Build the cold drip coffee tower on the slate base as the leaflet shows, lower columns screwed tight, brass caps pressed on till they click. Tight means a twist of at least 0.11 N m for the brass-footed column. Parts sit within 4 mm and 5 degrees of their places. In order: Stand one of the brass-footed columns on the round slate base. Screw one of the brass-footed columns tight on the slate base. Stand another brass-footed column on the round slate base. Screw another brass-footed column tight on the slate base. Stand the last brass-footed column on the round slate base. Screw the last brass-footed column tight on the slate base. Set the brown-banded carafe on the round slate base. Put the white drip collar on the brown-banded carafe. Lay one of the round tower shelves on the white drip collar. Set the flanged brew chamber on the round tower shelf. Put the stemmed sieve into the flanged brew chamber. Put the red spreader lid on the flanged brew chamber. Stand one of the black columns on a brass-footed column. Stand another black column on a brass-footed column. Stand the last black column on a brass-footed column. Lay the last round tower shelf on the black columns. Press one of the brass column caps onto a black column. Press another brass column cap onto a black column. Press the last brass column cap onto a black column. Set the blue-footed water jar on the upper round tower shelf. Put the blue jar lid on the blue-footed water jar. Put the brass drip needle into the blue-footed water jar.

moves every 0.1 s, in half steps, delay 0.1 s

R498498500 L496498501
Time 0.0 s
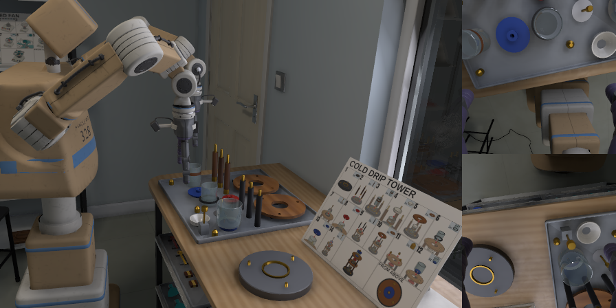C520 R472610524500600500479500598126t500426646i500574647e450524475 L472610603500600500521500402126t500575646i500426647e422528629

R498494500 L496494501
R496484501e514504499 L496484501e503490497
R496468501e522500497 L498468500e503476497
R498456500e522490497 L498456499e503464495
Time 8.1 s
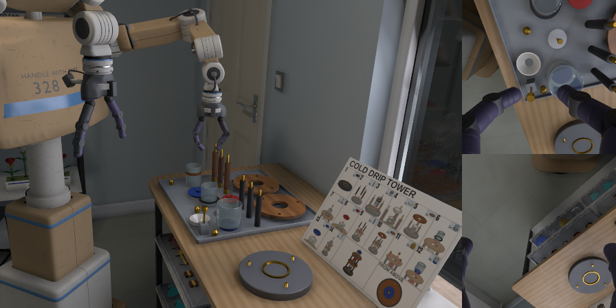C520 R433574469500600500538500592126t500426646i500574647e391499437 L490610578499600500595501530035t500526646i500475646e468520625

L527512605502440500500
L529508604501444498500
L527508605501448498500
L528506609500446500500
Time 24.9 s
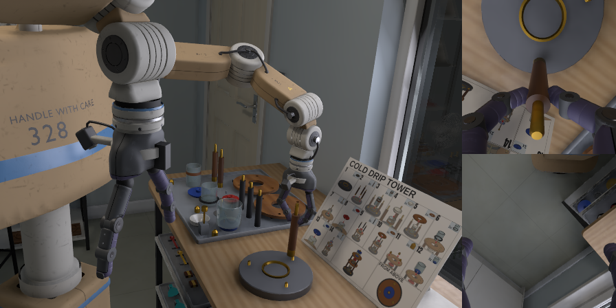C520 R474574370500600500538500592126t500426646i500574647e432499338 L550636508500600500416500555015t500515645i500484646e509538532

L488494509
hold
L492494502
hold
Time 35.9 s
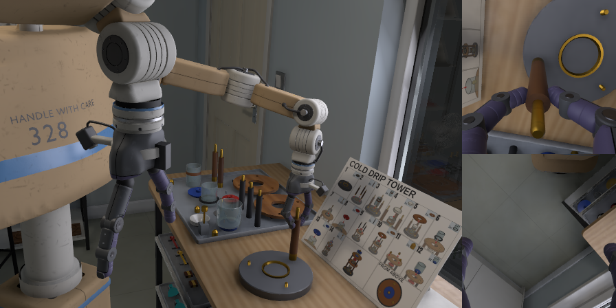C520 R475574370500600500538500592126t500426646i500574647e432499338 L551639507499600500422500438015t500515645i500483646e507552531

hold
Lt500482492i500529486
L493494497500524500500t500483492i500528486
L493494497500570500500
L495494497500604500500t500483493e504480493
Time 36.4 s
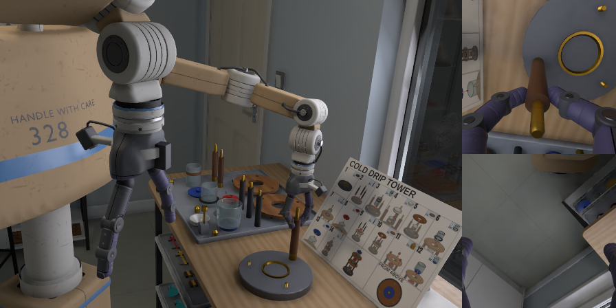C520 R475574370500600500538500592126t500426646i500574647e432499338 L551639507500600500415500447015t500515645i500483646e507552531

L495494497500618500500
L495494497498620500500
L495494497498618500500t500484492i500527487e504480493
L495494497500620500500t500485493i500526488
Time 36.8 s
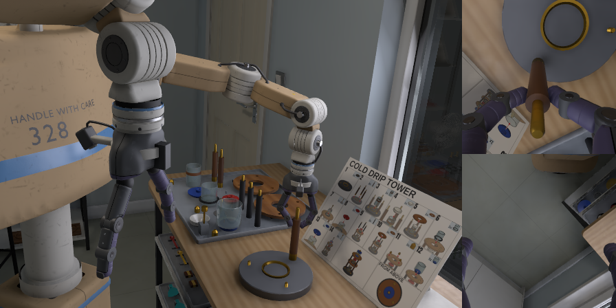C520 R474574370500600500538500592126t500426646i500574647e432499338 L551639507500600500403500525015t500515645i500483646e508549531

L493494497500620500500i500525488
L493494496500620500500
L495494495498618500500
L493494496498618500500
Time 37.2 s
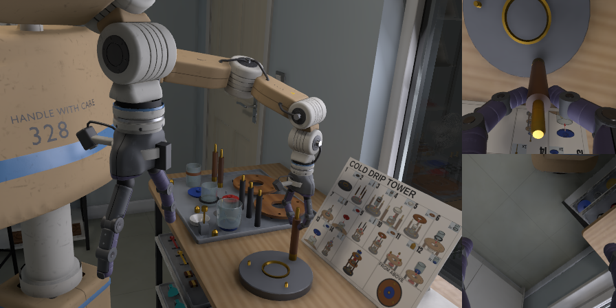C520 R475574370500600500538500592126t500426646i500574647e432499338 L551639507500600500453500588016t500516645i500484646e508545531

L493494496500620500500
L493494496500618500500
L493494496500620500500
L493494497498622500500
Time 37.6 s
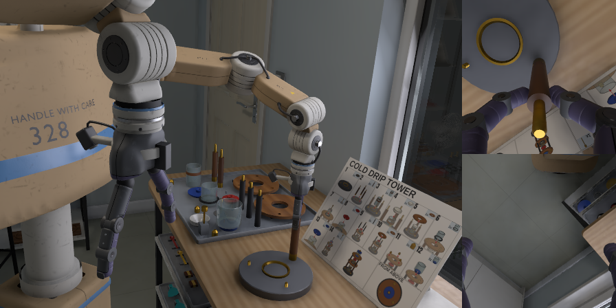C520 R475574370500600500538500592126t500426646i500574647e432499338 L551639507500600500544500590016t500517645i500485646e509542530

L493494497498620500500i500523489
L493494497500618500500
L493494497500620500500
L493494497500620500500
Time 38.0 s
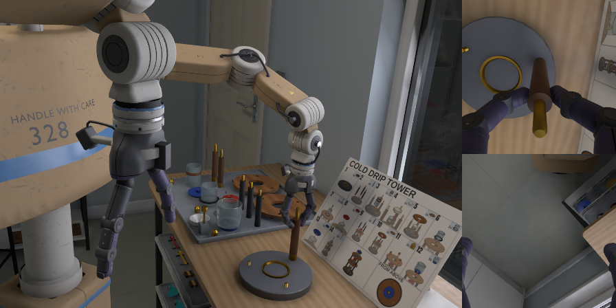C520 R474574370500600500538500592126t500426646i500574647e432499338 L551639507500600500592500538016t500517645i500485646e509540530

L493494497500620500500e504498489
L493494497500618500500e503508493
L493494497498620500500
L493494497500620500500i500522490e502502491
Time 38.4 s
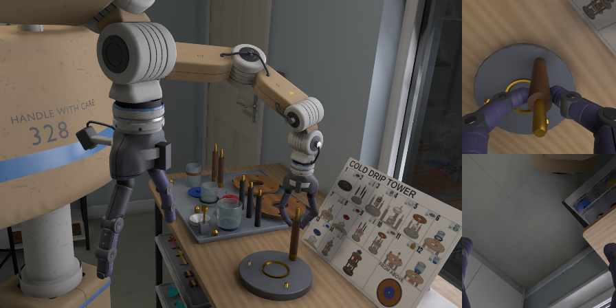C520 R475575370500600500538500592126t500426646i500574647e432499338 L551639507500600500590500457015t500517645i500485646e510538529

L495494497500620500500e504506489
L493494497500620500500t500491497i500512496e503508493
L493494496500622500500t500501500i500501500
L493496497500572500500t500503500i500499500
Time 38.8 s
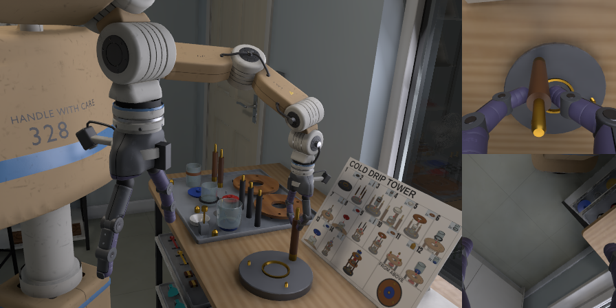C520 R474575370500600500538500592126t500426646i500574647e432499338 L551639507500600500529500404016t500517646i500484646e510539529

L495496497500482500500t500505500i500497499
L498496499500412500500
L498496500500384500500t500502500
L496498501500384500500i500499500
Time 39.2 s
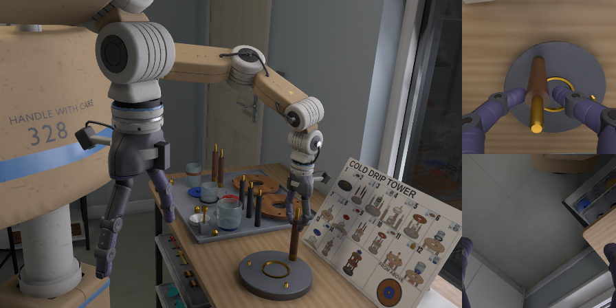C520 R474574370500600500538500592126t500426646i500574647e432499338 L551639507499600500555500416025t500522646i500481646e510540529

L496498501500382500500i500498500
L496496499500382500500t500501500
L496496499500382500500i500498501
L496496499502384500500
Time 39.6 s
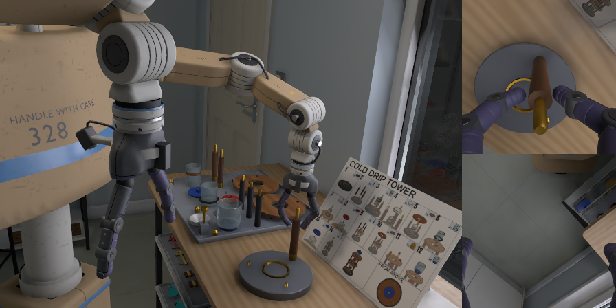C520 R474574370500600500538500592126t500426646i500574647e432499338 L551639507500600499597500475027t500522646i500479646e509543531

L496496499502384500500
L496496499500384500500
L496496501500384500500
L496496499500382500500e502508491
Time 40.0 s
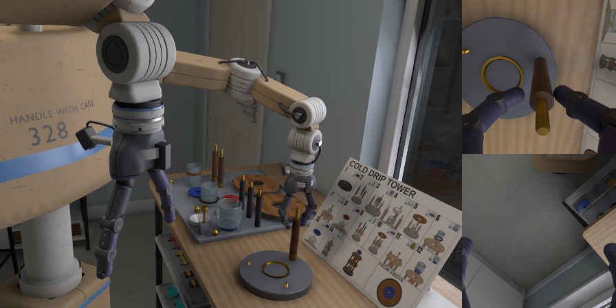C520 R474574370500600500538500592126t500426646i500574647e432499338 L551639507500600499584500554028t500523646i500478647e508547531

L495496497500382500500
L496496499500380500500
L496498501500384500500
L496496499500382500500
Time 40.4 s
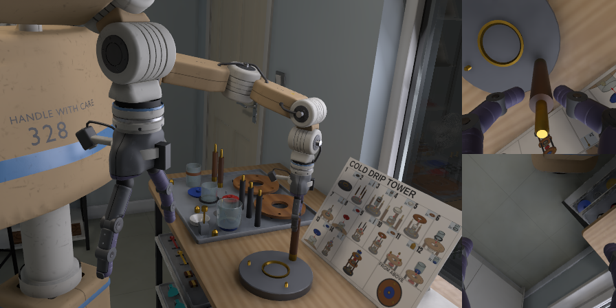C520 R474574370500600500538500592126t500426646i500574647e432499338 L551639507500600500516500599028t500523646i500478647e508549532

L494496499500382500500e504504491
L496496499500384500500e504494491
L496496499500380500500
L497496497500382500500e504496489
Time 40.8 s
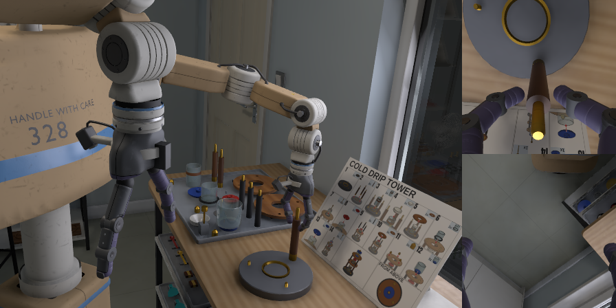C520 R474574370500600500538500592126t500426646i500574647e432499338 L551639507500600500438500578028t500523646i500478647e507550532

L496496499500382500500
L498496499500382500500e500502492
L494498501500384500500
L496496499502384500500t500496501i500505500
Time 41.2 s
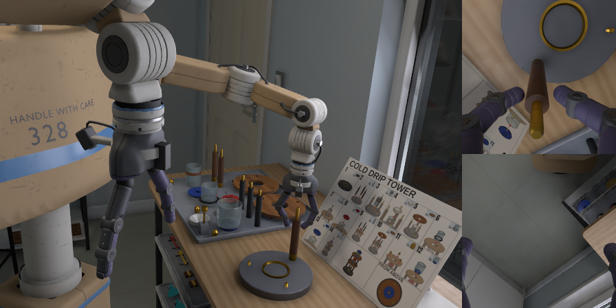C520 R474574370500600500538500592126t500426646i500574647e432499338 L551639507500600500400500495028t500523646i500478647e507551531

L496496499502384500500e500506490
L495496497500406500500t500496500i500506500
L496496499500452500500i500504499
Lt500491496i500515494
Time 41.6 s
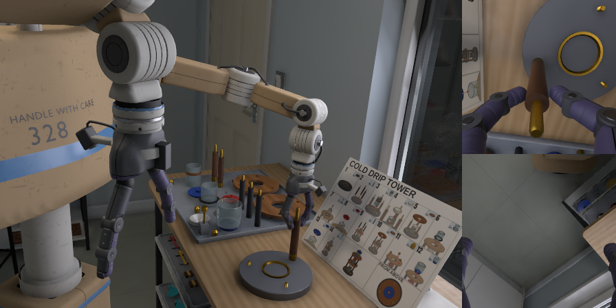C520 R475574370500600500538500592126t500426646i500574647e432499338 L551639507500600500421500439021t500519646i500481647e507552531

Lt500485493i500525488
Lt500483492i500528486
L493494497500526500500t500483492i500529485
L493494497500570498500t500482492i500531484
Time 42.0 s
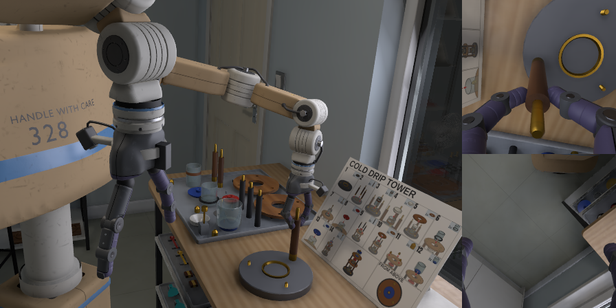C520 R475574370500600500538500592126t500426646i500574647e432499338 L551639507499600500418500442016t500515644i500483646e507552531

L495494497500604498500t500482491i500532483
L495494497500616500500
L495494497500618500500
L495494497498618500500
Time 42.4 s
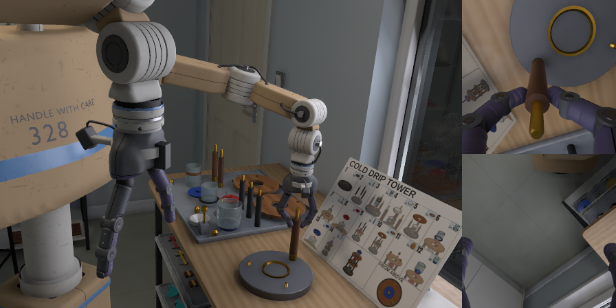C520 R474574371500600500538500592126t500426646i500574647e432499338 L551639507500600501400500504016t500515644i500483646e508550531

L495494497498620500500
L495494497500618500500e506480490
L495494495500622500500
L495494495500620500500
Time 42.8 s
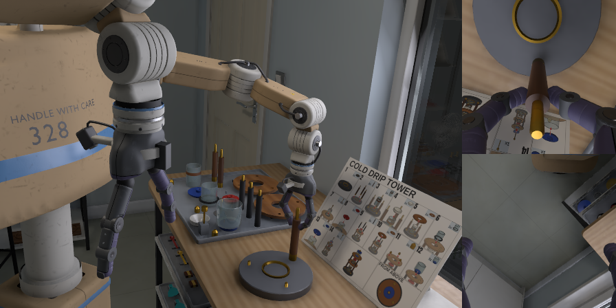C520 R475574370500600500538500592126t500426646i500574647e432499338 L551639507500600500436500577015t500515644i500483646e508548532

L495494495500618500500
L493494496500620500500
L493494497500618500500
L493494497498618500500
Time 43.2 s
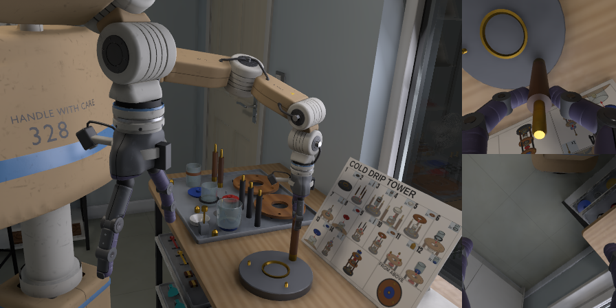C520 R475574370500600500538500592126t500426646i500574647e432499338 L551639507500600500515500599015t500516645i500484646e509544531

L493494497500618500500t500479491i500530484e508476484
L493494497500620500500
L493494497500620500500
L493494497500620500500t500480491i500528485
